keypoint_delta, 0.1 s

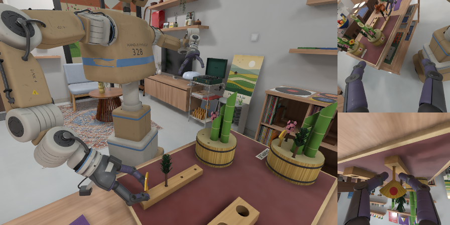R -60 361 321, 73 67 14, -19 0 98, 22, tips 0 -20 146, 0 19 146. L 132 134 976, -14 65 -75, -83 33 45, 126, tips 0 75 146, 0 -74 147. Base. Camera 421, 1 39 92, 100 -2 0

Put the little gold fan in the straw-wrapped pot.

R502501500499499508502500492t500504500i500495500 L500500500500500500500500500
